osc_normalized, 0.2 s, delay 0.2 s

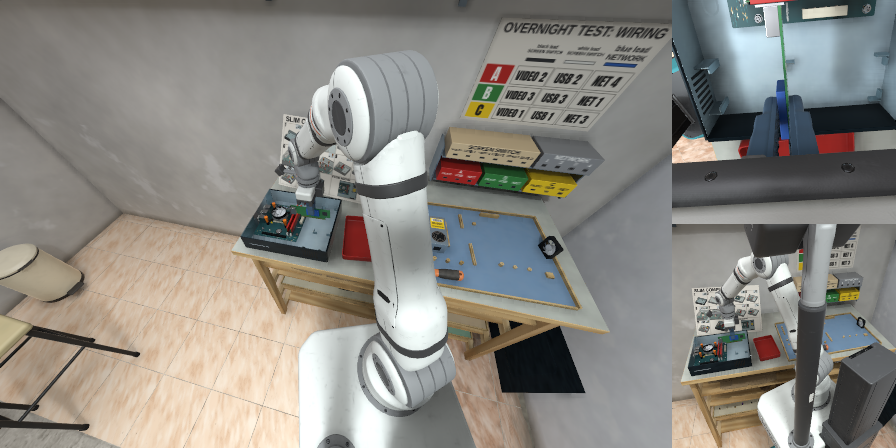R 532 158 987, -1 -1 -100, 95 -32 0, 8. Base. Camera 0 141 1536, 64 -8 -76, -12 -99 0

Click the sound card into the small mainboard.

[0.001, 0.287, -0.038, 0.005, -0.002, -0.015, 1.00, 0.000, 0.000, 0.000]
